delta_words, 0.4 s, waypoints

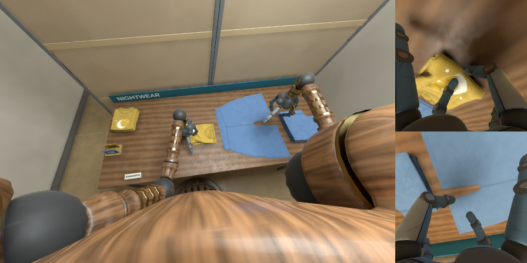R 562 781 547, 0 100 0, -63 0 78, 45, tips 0 -33 179, 146 0 157, 0 32 179, -146 0 158. L -61 946 447, 17 98 2, -98 17 -12, 30, tips 0 26 179, 145 0 159, 0 -24 179, -146 0 157. Base. Camera 969, 0 89 45, 100 0 0

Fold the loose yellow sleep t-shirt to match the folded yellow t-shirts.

R right 0 open 1t500500500i500500500m500501500r500500500 L right 4 tipright 1 close 24t500495500i501500499m500505500r500500500 B500500500
